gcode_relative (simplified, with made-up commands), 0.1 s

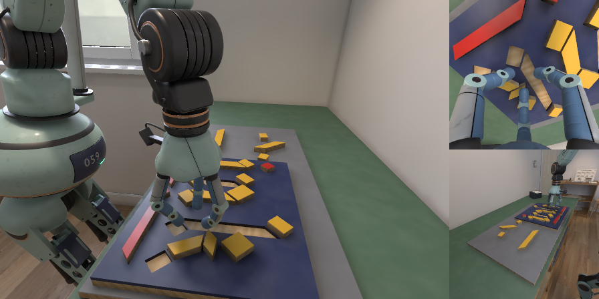R 432 -267 63, 1 5 -100, 84 54 4, 35, tips 0 -25 146, 22 13 147, -23 12 146. Base. Camera 514 -565 324, -10 90 -43, 99 12 2

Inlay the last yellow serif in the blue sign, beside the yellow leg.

G91 G1 X7.1 Y24.7 Z0.5 A0.0 B0.0 C0.4 S35.0
